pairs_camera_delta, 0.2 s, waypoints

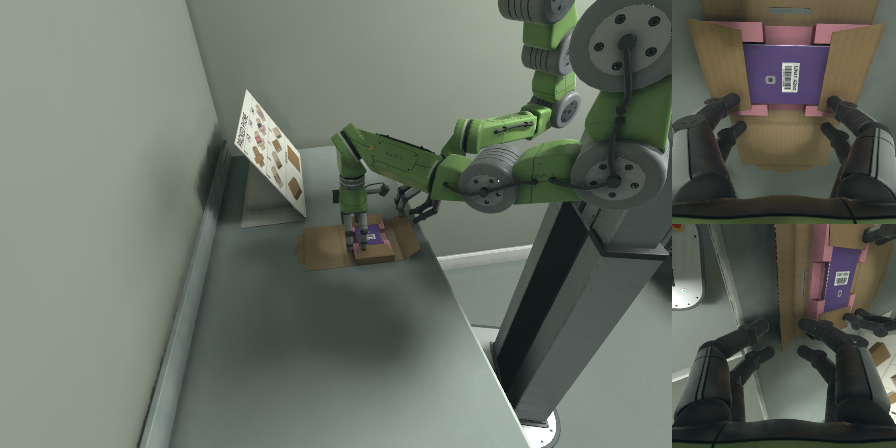R 200 -32 983, -48 71 51, -87 -32 -36, 32, tips 18 -24 146, 18 24 147, -18 24 147, -18 -20 145. L 46 22 938, 5 78 62, 10 62 -78, 96, tips 18 55 147, 18 -57 146, -18 -55 146, -18 55 147. Base. Camera 643, -5 -78 -63

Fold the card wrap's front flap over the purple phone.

R: position x=-4 y=+12 z=+10 rotation rx=-0.1 ry=-0.4 rz=-0.1 grip=-1 thumb thumb_x=+0 thumb_y=+0 thumb_z=+0 index index_x=+0 index_y=+1 index_z=+0 middle middle_x=+0 middle_y=+1 middle_z=+0 ring ring_x=+0 ring_y=-4 ring_z=+1 | L: position x=+2 y=+6 z=+2 rotation rx=-1.1 ry=+0.2 rz=+0.0 grip=-14 thumb thumb_x=+1 thumb_y=-1 thumb_z=+0 index index_x=+0 index_y=+7 index_z=+1 middle middle_x=+0 middle_y=+0 middle_z=+0 ring ring_x=+0 ring_y=+0 ring_z=-1 | base forward=+0 left=+0 turn_left=+0.0
